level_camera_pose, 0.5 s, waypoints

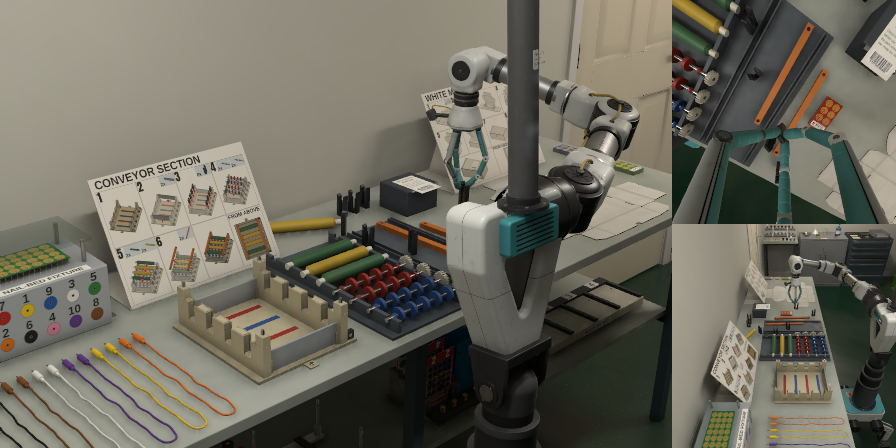R 313 856 2262, 1 100 1, 71 -1 70, 7, tips 0 -12 199, 5 3 197, -9 6 199. Base. Camera 1033, 0 39 92, 100 -1 0
R578714816501600501571499570007t500500500i500500500m500500500 B500500500

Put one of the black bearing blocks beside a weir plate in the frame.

R553714782500600500561500579000t500504499i501501500m504494498
